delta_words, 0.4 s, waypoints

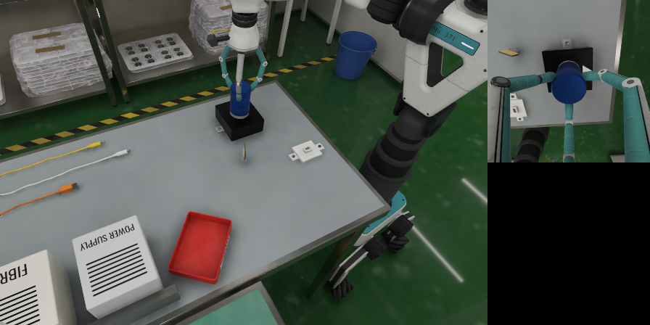R 21 595 742, 0 100 0, 12 0 99, 50, tips 0 -31 198, 27 16 199, -28 17 199. Base. Camera 729, 4 78 63, 100 -5 0

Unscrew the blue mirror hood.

R right 2 up 4 near 1 cw 1 close 9t500499500i501500500m499500500 B500500500
